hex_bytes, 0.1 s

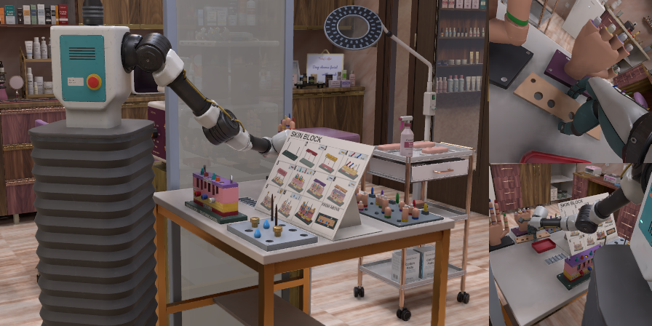R 242 574 2431, 2 100 1, 93 -2 37, 63, tips 15 8 124, 24 85 125, 6 86 125, -10 40 66, -21 39 59. Base. Camera 588, 0 19 98, 100 0 0

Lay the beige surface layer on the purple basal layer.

8008008008008008006A07FD8438008007C98008007C77FE800800800800800800800800800
